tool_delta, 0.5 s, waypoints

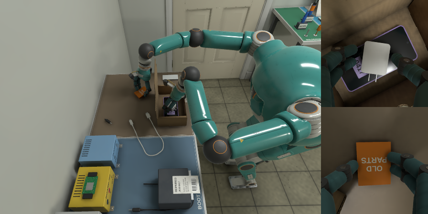R -135 736 754, -20 98 -9, -63 -5 77, 46, tips 0 -34 145, 12 27 146, -12 32 147. L 14 720 640, -35 91 20, 49 1 87, 54, tips 0 35 145, 12 -34 147, -12 -37 147. Base. Camera 763, -3 76 65, 100 5 0

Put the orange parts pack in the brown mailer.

R445556455500500499485t500513497i500493499m500486497 L478447419490502520474t500486499i500513499m500514499 B500500500
